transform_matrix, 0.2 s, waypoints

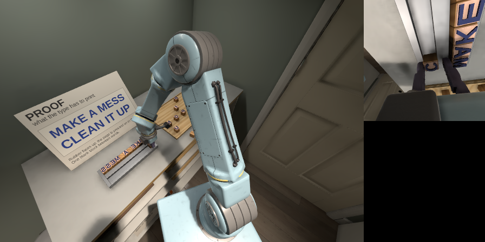R 418 179 38, -1 1 -100, 86 50 0, 34. Head -18 49. Camera 14 160 645, 63 -21 -75, -31 -95 0
matrix: -0.502 0.865 -0.009 0.418 0.865 0.502 0.005 0.179 0.009 -0.005 -1.000 0.038; gripper: 0.034
head: -0.320 0.851

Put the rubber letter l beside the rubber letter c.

matrix: -0.502 0.865 -0.008 0.418 0.865 0.502 0.004 0.179 0.008 -0.005 -1.000 0.041; gripper: 0.040
